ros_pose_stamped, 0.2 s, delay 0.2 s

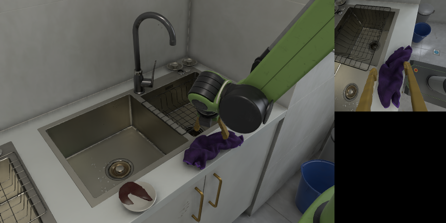R 505 11 265, 21 -41 -89, -90 -44 0, 80. Camera 91 552 865, 60 -51 -62, -64 -77 1
pose: {position: {x: 0.5053, y: 0.0109, z: 0.2648}, orientation: {x: 0.825, y: -0.513, z: 0.202, w: 0.124}}
gripper: {position: 0.0800}

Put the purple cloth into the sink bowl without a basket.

pose: {position: {x: 0.5067, y: 0.0104, z: 0.2226}, orientation: {x: 0.825, y: -0.513, z: 0.201, w: 0.125}}
